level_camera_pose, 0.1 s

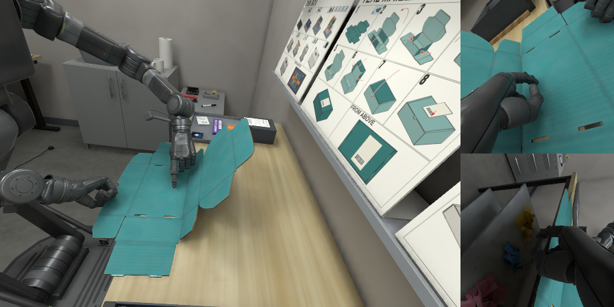R -263 503 419, 64 76 -3, 3 1 100, 0, tips 33 78 94, 29 110 121, 5 40 64, -10 38 58, -22 37 54. L -114 477 572, 2 100 -6, -24 6 97, 0, tips 33 -78 95, 29 -111 121, 6 -40 64, -10 -38 59, -22 -37 55. Base. Camera 1303, 7 55 83, 99 -13 0
R434626355564576497503501600000t500500500i500500500m500500500r500500500l500500500 L472619393502600494476506597000t500500500i500500500m500500500r500500500l500500500 B500500500

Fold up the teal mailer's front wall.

R435623355563577498502501600000t500501500 L471621393501600497476503597000t500500501i500503502
